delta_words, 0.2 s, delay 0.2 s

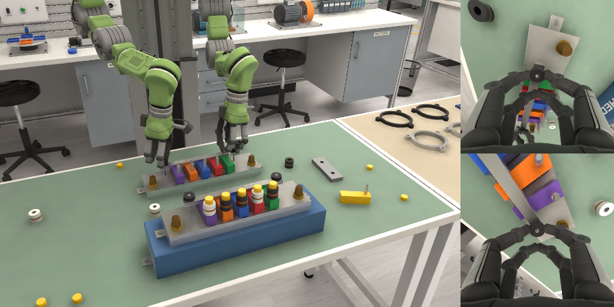R -206 601 952, -15 99 2, -14 0 -99, 17, tips 18 -16 145, 18 17 145, -18 4 144, -18 -4 145. L -3 599 1018, -13 99 -9, 54 0 -84, 17, tips 20 16 145, 18 -17 145, -18 -4 145, -18 5 145. Base. Camera 680, 0 52 85, 100 0 0

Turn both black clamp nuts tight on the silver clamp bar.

R up 1 away 1 cw 3 close 15t501542469i499446452m500451448r500550445 L right 1 up 1 away 2 tipaway 1 cw 4 tipright 1 close 15t499459471i499555450m500550445r500450447
